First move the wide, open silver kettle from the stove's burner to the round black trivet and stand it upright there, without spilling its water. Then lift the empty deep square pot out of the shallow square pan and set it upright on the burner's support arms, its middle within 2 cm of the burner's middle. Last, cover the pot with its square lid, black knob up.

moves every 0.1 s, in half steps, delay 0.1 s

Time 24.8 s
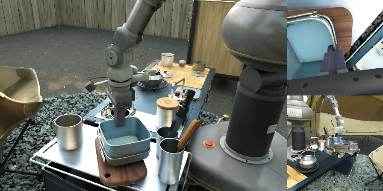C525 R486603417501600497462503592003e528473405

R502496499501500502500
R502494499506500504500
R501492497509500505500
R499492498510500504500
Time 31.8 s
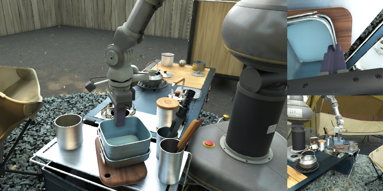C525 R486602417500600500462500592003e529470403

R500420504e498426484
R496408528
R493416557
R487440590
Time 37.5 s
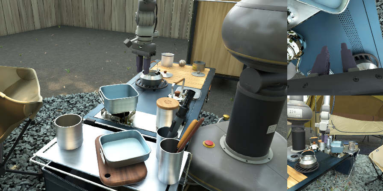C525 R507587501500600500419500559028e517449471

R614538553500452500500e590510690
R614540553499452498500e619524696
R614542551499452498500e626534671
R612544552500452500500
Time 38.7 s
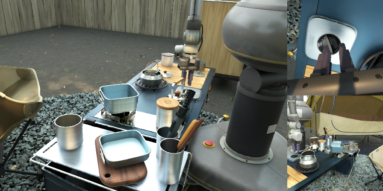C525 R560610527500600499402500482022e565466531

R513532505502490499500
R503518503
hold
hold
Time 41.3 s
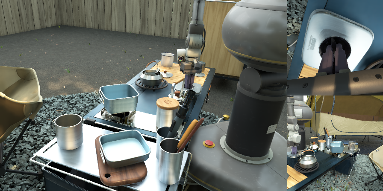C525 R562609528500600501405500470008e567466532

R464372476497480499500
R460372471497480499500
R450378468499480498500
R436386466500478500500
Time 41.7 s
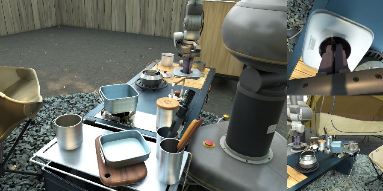C525 R555588523500600500409500459008e559444528

R416406459500476500500
R398428455500476500500
R383458452499476498500
R375482454499478498500
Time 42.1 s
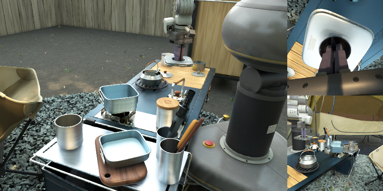C525 R540574516500600500415500447008e545431515

R374502450500478500500
R374514445501478502500
R378518440501480502500
R381520432501480502500
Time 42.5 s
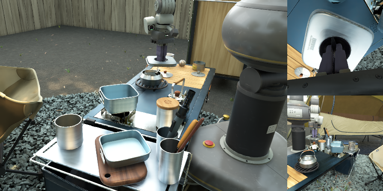C525 R521575509500600500422500438008e532432501

R388522422500480500500
R394522414500480500500
R401522406501480502500
R408522401501480502500
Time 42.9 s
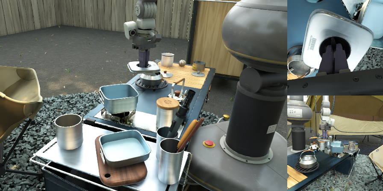C525 R500580494501600500430500428008e519440477

R413522397501480502500
R417526398500480500500e475548387
R427534407500480500500
R440542421501482502500
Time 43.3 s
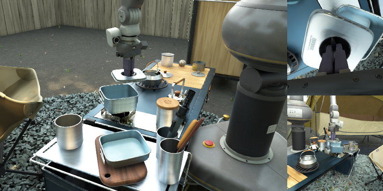C525 R486584477501600500439501421008e515448458

R461544451501486502500
R479538476
R493526494
hold
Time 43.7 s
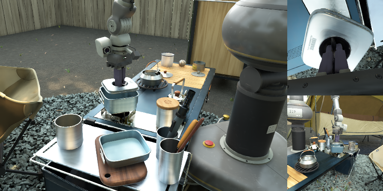C525 R481591471501600501444501417008e514456453

hold
hold
hold
R498504501
R496512502
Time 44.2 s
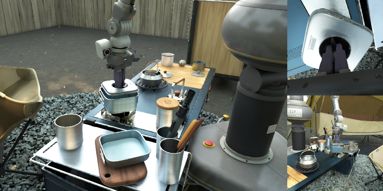C525 R481592471500600500444500417008e514457453

R496520502500498500500
R499524503
R499520503
R501516502
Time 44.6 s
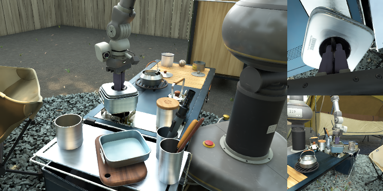C525 R481595471500600500445501417008e515460453

hold
hold
R500502500
hold
hold
R500500500
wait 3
R500500500500500500514
hold
hold
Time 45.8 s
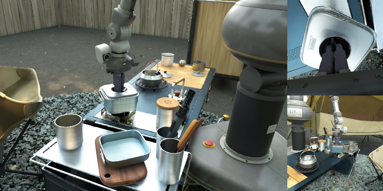C525 R481596471500600500445500417008e515462453

hold
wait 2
R500496500
R500486500
R500468500
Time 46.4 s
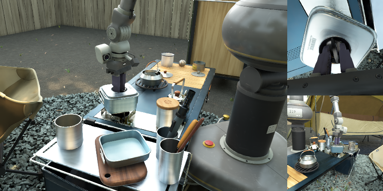C525 R481596471500600500445500417022e515461453

R502442499
R507416497500500500513
R517394495
R527386493499500498524
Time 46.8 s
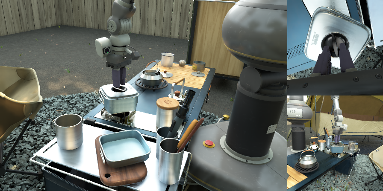C525 R481586471500600501445500417022e514448453

R534388493
R534404493499500498518
R526428494
R518454497
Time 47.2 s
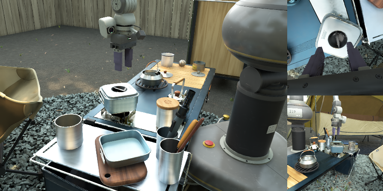C525 R486570470500600500445500417050e516434453

hold
hold
hold
hold
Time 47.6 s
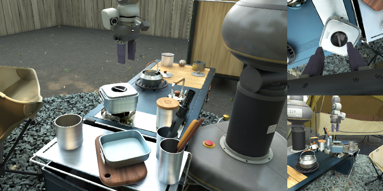C525 R488564469500600500445500417050e518428453

hold
hold
hold
hold
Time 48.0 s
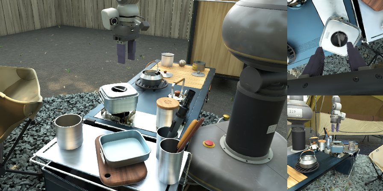C525 R488564469500600500445500417050e518428453

hold
hold
hold
hold
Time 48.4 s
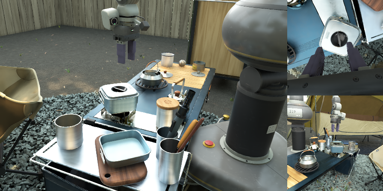C525 R488564469500600500445500417050e518428453

done
